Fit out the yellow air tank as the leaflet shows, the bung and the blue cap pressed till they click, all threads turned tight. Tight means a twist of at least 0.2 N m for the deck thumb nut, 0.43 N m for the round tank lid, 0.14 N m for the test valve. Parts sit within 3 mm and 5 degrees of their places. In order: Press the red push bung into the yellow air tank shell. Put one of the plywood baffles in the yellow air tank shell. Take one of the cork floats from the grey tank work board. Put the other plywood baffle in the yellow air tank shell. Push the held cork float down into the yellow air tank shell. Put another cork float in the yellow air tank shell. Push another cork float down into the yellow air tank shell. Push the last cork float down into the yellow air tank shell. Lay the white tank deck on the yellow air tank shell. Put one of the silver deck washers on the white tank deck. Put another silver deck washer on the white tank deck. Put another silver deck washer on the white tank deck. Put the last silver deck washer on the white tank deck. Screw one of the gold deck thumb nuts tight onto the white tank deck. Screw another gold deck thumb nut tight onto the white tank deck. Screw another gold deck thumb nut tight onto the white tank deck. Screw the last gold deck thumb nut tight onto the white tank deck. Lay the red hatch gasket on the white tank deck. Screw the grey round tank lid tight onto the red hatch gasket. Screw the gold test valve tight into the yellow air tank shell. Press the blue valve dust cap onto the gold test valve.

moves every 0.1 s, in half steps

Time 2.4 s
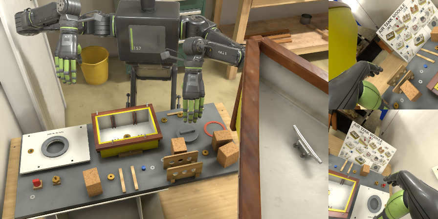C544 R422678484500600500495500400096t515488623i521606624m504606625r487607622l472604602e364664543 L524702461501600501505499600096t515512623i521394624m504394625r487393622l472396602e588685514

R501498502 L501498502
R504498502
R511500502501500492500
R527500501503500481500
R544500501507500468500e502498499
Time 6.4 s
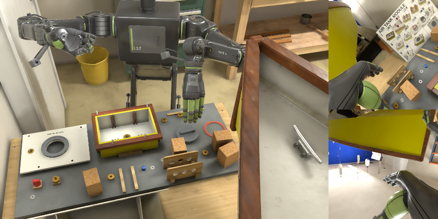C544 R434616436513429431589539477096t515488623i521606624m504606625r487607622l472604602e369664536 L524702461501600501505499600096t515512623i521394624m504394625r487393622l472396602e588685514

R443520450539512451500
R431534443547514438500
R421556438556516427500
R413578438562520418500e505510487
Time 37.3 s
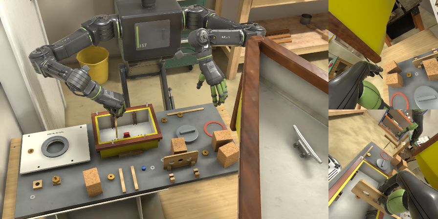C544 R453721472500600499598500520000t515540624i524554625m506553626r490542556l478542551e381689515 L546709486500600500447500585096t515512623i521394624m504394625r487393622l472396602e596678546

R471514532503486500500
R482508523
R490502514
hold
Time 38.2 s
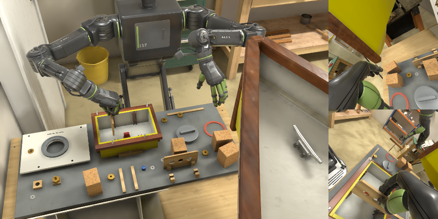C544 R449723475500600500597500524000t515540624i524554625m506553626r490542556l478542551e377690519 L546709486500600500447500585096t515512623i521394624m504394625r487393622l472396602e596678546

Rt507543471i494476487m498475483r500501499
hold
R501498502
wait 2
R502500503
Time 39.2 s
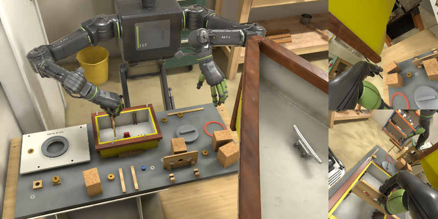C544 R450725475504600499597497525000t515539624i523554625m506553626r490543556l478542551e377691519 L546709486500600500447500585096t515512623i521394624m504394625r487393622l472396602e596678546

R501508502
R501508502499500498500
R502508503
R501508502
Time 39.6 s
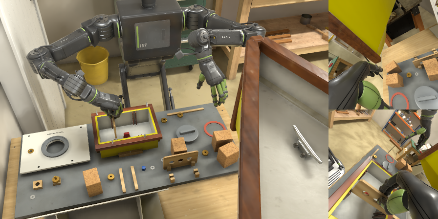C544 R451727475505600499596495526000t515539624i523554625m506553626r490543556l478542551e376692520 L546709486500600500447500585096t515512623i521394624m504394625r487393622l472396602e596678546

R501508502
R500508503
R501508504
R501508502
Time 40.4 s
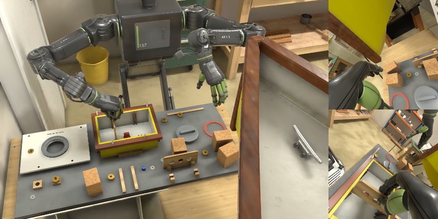C544 R450730475505600499596495526000t515539624i523554625m506553625r490543556l478542551e376693520 L546709486500600500447500585096t515512623i521394624m504394625r487393622l472396602e596678546

hold
hold
hold
R501486502
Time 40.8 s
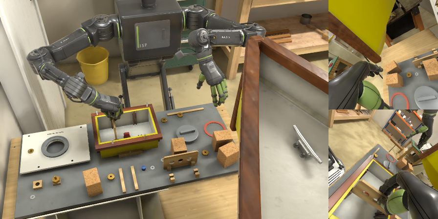C544 R451730475505600499596495526000t515539624i523554625m506553625r490543556l478542551e376693520 L546709486500600500447500585096t515512623i521394624m504394625r487393622l472396602e596678546

R501478502
R501472502
R502474503
R502482503
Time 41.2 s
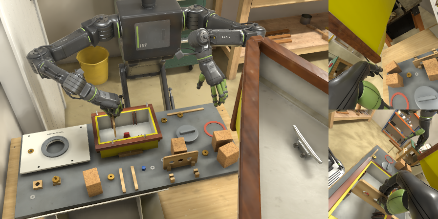C544 R451725475505600499596495526000t515539624i523554625m506553625r490543556l478542551e377692520 L546709486500600500447500585096t515512623i521394624m504394625r487393622l472396602e596678546

Rt507543473
hold
hold
R501500502502498499500
R500506500504498499500
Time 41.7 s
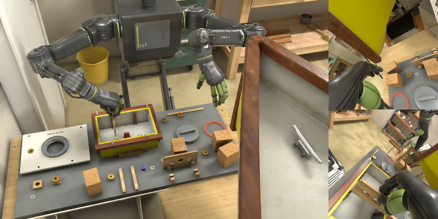C544 R451724475505600499596495526000t515539624i523554625m506553625r490543556l478542551e377692519 L546709486500600500447500585096t515512623i521394624m504394625r487393622l472396602e596678546

R500508500506498498500
R501510502504498499500
R501508502503498500500
R501508502
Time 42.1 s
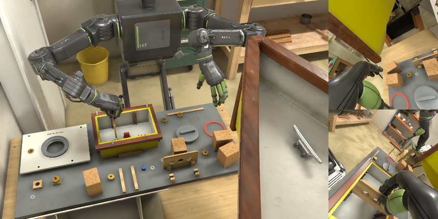C544 R450727475506600503596494528000t515539624i523554625m506553625r490543556l478542551e378693519 L546709486500600500447500585096t515512623i521394624m504394625r487393622l472396602e596678546

R501508502
R501508502
R501508502
R502508503
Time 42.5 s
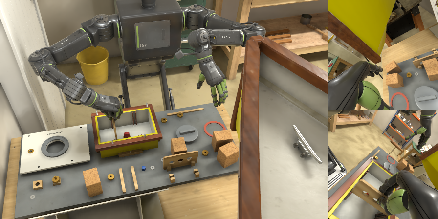C544 R451729475506600503596494528000t515539624i523554625m506553625r490543556l478542551e378694519 L546709486500600500447500585096t515512623i521394624m504394625r487393622l472396602e596678546

R501508504
R500508503
R500508503
R501506502
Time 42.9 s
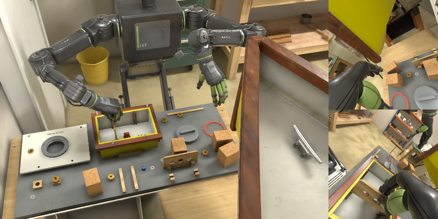C544 R450732475506600503596494528000t515539624i523554625m506553625r490543556l478542551e378695519 L546709486500600500447500585096t515512623i521394624m504394625r487393622l472396602e596678546

R502502503
hold
hold
R501510502
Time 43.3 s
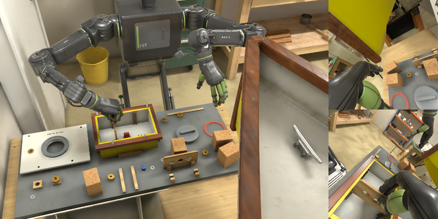C544 R451732475506600503596494528000t515539624i523554625m506553625r490543556l478542551e378695519 L546709486500600500447500585096t515512623i521394624m504394625r487393622l472396602e596678546

R501526502
R501540502
R500546503
R501542502
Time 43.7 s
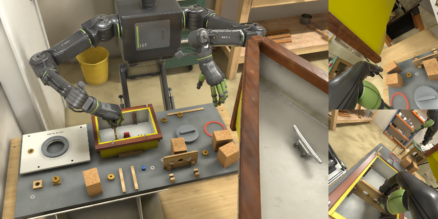C544 R450741475506600503596494528000t515539624i523554625m506553625r490543556l478542551e378698519 L546709486500600500447500585096t515512623i521394624m504394625r487393622l472396602e596678546

R501534502e502504499
R502524503e502502499
R501518504
R502512503
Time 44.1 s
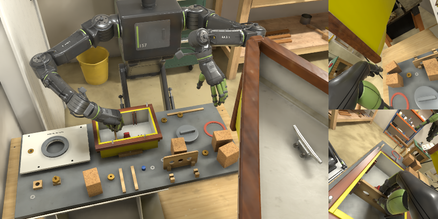C544 R450747475506600503596494528000t515539624i523554625m506553625r490543556l478542551e378699520 L546709486500600500447500585096t515512623i521394624m504394625r487393622l472396602e596678546

R501508502t504534482i496482491m498481489
R501504502t501513496i499494498m500493497
Rt500499500i500501500m500501500
Rt500497500i500503500m500503500
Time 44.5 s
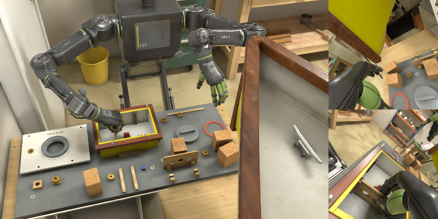C544 R451748475506600503596493528002t515537624i524555625m507554626r490543556l478542551e378700520 L546709486500600500447500585096t515512623i521394624m504394625r487393622l472396602e596678546

Rt500496500i500505500m500505500
Rt500489500i501513500m500513500r500498504l501498503
Rt500491500i500510500m499511500l500499503
Rt500495500i500505500m499506500r500498507l501498506
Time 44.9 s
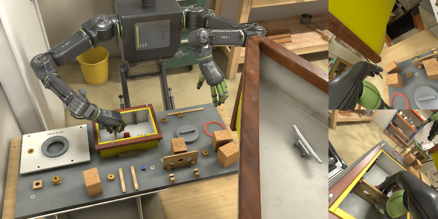C544 R451749475506600503596494528023t515528624i524566625m506565626r490541559l478541553e378700520 L546709486500600500447500585096t515512623i521394624m504394625r487393622l472396602e596678546

Rl500499504
Rr500500504
R501494502r500500502l500500502
R501486502r500500502
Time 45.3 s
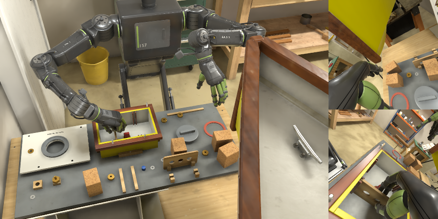C544 R450748475506600503596494528024t515527624i524566625m506566626r490540564l478540557e378700520 L546709486500600500447500585096t515512623i521394624m504394625r487393622l472396602e596678546

R501474502r500500502
R500462503l501500501
R502456503
R502460503
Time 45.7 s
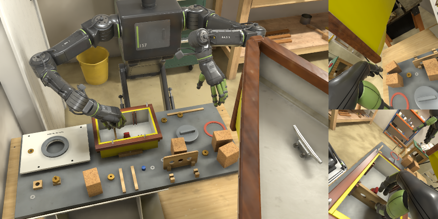C544 R450742475506600503596494528024t515527624i524566625m506566626r490540566l479539559e377698520 L546709486500600500447500585096t515512623i521394624m504394625r487393622l472396602e596678546

R501466502
R501480502
R501492502
hold
hold
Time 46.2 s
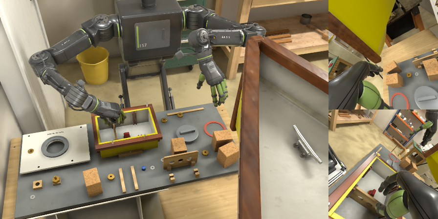C544 R451737475506600503596494528024t515527624i524566625m506566626r490540566l479539559e378696519 L546709486500600500447500585096t515512623i521394624m504394625r487393622l472396602e596678546

R525498507t500488500i500512500m500512500
R552498512498502501500t500477500i500523500m500523500
R582498513498504501500e534498469
R601496512497506502500
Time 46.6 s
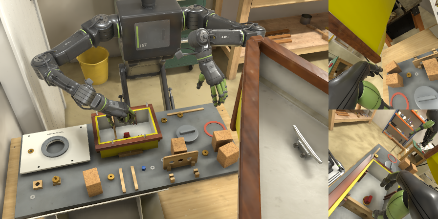C544 R461737477505600503596494526063t515508625i524586626m506586626r490540566l479539559e382697516 L546709486500600500447500585096t515512623i521394624m504394625r487393622l472396602e596678546

R610496504498506504500
R612498493500506503500i500501500
R608498476498506501500
R604496464497506502500e595494454
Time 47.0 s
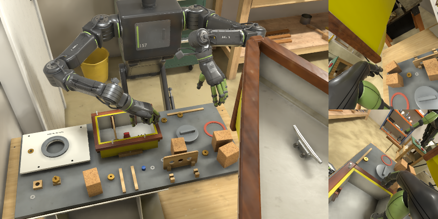C544 R484737474503600502597497522070t515504624i524589625m506589626r490540566l479539559e398697505 L546709486500600500447500585096t515512623i521394624m504394625r487393622l472396602e596678546

R602496454497506502500e602488458
R597498447497506502500e610492465
R587498447e605490476
R577496449498504501500e602492485
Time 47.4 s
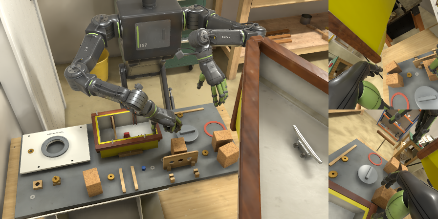C544 R505737463501600501598499519070t515504624i524589625m506589626r490540566l479539559e421695498 L546709486500600500447500585096t515512623i521394624m504394625r487393622l472396602e596678546

R559496459498504501500e583492493
R543498470497504500500
R528498478497502500500
R520496486
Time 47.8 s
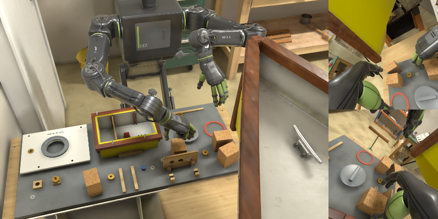C544 R516737456500600501599500516070t515504624i524589625m506589626r490540566l479539559e436693497 L546709486500600500447500585096t515512623i521394624m504394625r487393622l472396602e596678546

R510498493
hold
hold
hold
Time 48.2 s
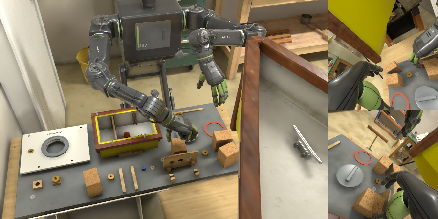C544 R518737454500600500599500516070t515504624i524589625m506589626r490540566l479539559e439693497 L546709486500600500447500585096t515512623i521394624m504394625r487393622l472396602e596678546

hold
hold
R497498502
R495498503
hold
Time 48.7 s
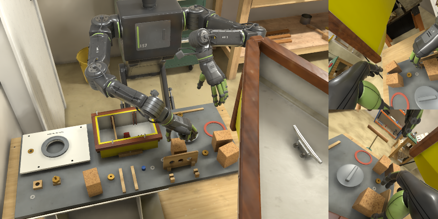C544 R517737455500600500599500516070t515504624i524589625m506589626r490540566l479539559e438693497 L546709486500600500447500585096t515512623i521394624m504394625r487393622l472396602e596678546

hold
hold
R498516501
R498534501
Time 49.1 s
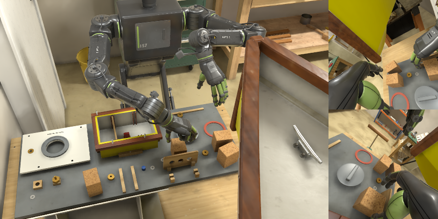C544 R517740455500600500599500516070t515504624i524589625m506589626r490540566l479539559e438694497 L546709486500600500447500585096t515512623i521394624m504394625r487393622l472396602e596678546

R497540502
R497536502
R498528501
R500518503
